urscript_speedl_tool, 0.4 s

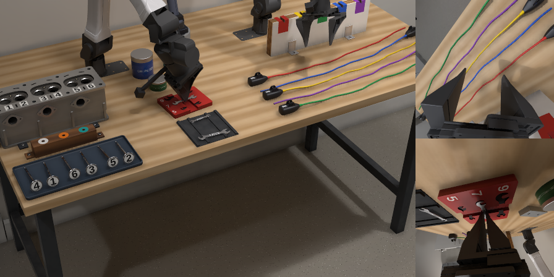R -71 1082 1674, 42 86 29, -56 -1 83, 5. L 328 996 1846, 13 93 -35, -86 28 43, 75. Camera 1883, 0 59 81, 100 0 0

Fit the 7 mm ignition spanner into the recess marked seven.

speedl(in_tool([0.004, 0.001, 0.006, -0.01, 0.00, 0.01]), a=5) # right
rq_move(255) # right
speedl(in_tool([0.000, 0.000, 0.000, 0.00, 0.00, 0.00]), a=5) # left
rq_move(0) # left
